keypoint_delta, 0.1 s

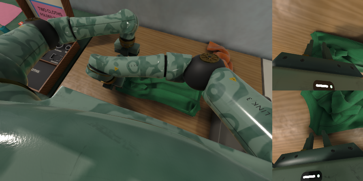R -97 500 227, 7 98 17, 94 -1 -33, 28. L -49 500 352, -8 98 -20, 94 1 -33, 29. Base. Head 20 69. Camera 554, 0 93 36, 100 0 0

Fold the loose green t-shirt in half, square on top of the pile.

R500511501504501500504500500 L499511503503500499503501499 B500500500
